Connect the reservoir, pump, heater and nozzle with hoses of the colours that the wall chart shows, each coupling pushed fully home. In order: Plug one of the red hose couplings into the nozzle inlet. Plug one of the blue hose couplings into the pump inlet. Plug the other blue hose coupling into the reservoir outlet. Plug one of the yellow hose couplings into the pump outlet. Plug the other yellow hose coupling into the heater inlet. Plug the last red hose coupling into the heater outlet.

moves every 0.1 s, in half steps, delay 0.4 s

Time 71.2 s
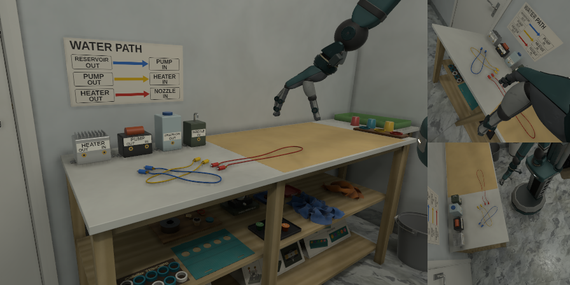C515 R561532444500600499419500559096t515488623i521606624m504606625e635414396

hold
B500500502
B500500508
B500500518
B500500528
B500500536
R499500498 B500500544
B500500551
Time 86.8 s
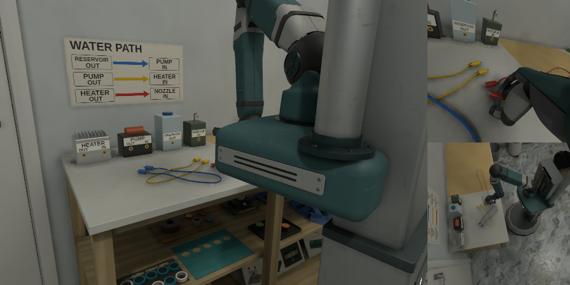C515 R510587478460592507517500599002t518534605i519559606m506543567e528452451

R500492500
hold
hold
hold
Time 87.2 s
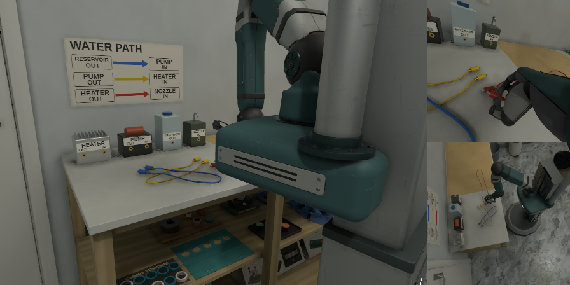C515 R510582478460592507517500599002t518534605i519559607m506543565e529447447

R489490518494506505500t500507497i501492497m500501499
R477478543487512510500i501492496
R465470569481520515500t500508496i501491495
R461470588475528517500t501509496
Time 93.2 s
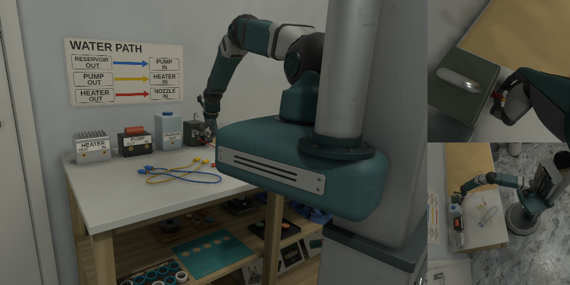C515 R487581549435576504570557542002t517535606i518558608m506545563e524476461

Rt500497500i499503500
R498500501t500495500i499505500
R507490500500502500500t500490501i499510499m500499505
R519476495m500499506
R526468491500504500500t501497500i500504499m500500506
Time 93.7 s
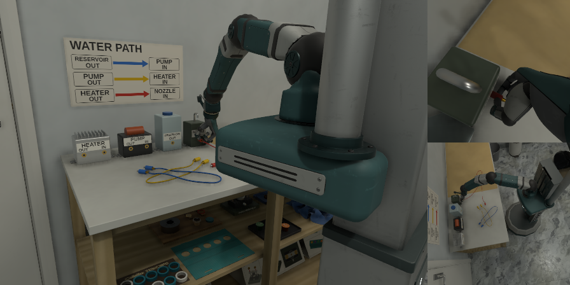C515 R487581549435576504570557542003t517534606i518559608m506545563e524476462

R523470485m500500506
R518476481i500499500m500499505
R515480483500502500500m500499504
R510486490
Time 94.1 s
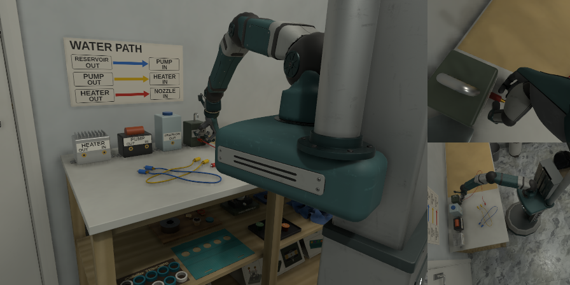C515 R489579549435576504571557541015t516526607i517567608m506544566e525474461

Rm500500501
R502500499m500500501
hold
hold
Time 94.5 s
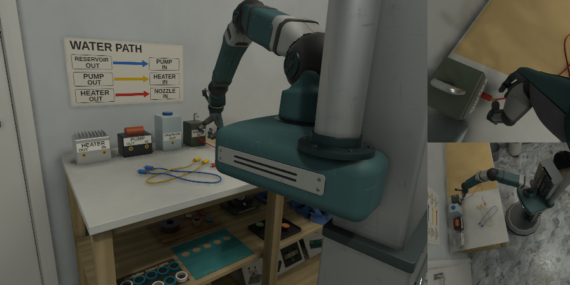C515 R493573545435576506571557540015t517526606i517568608m506543573e527466459

R486496475504488499500t499496500i499503500
R470494447508476497500
R450490418515464496500i500503500
R441488399518456494500i500501500
R435488389520450493500
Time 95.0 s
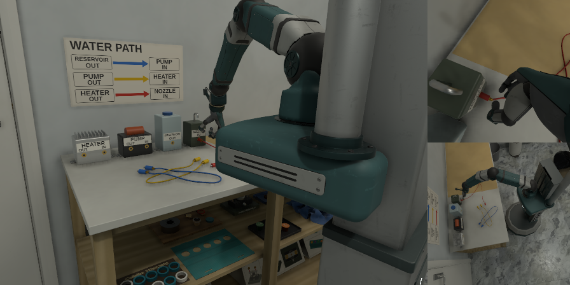C515 R493573545435576506572557540014t517526606i517568608m506543574e528465458

R434488387520448493500
R430488385521448494500
R428486386521448494500
R427486385522446493500
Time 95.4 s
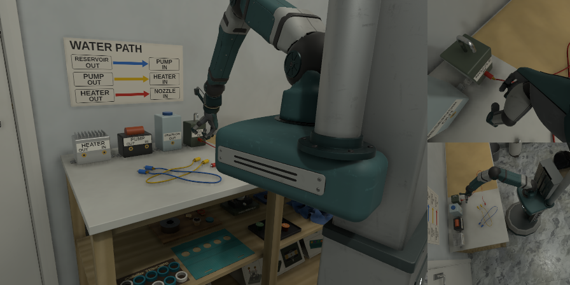C515 R485571530437578498561551560020t517523606i517571608m506543574e524455452

R428488386524446495500
R427488385524446495500
R427492385524446495500
R432516391528444494500
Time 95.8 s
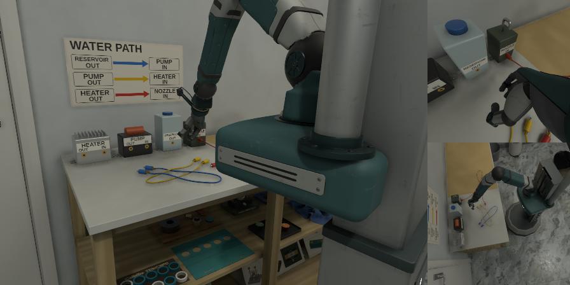C515 R472569507444582488536537586020t517523606i517571608m506543574e519445441

R441542406531446494500
R461560439525460496500
R479562473518476497500
R494546492510488500500
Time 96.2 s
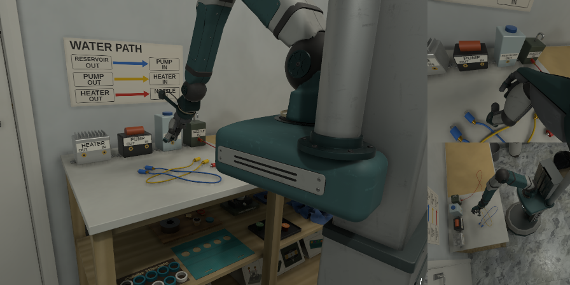C515 R459566484454587483501520598020t517523606i517571608m506543574e512439431

R497526500506496501500
R499510498
hold
hold
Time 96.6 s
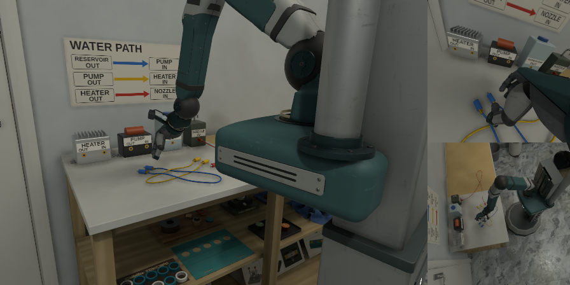C515 R452577471462591487473502596020t517523606i517571608m506543574e503446431

hold
hold
R492506509
R484512515
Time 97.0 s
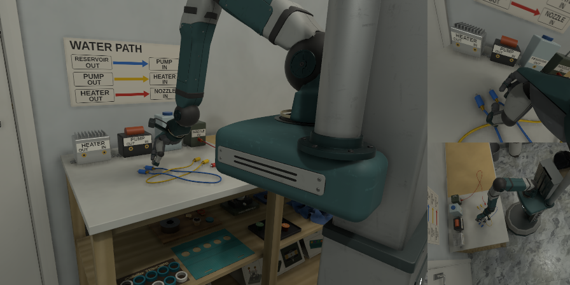C515 R451580471461592488471500596020t517523606i517571608m506543574e501449432

R482516519
R485518517
R490524510
R495526504
R498524501
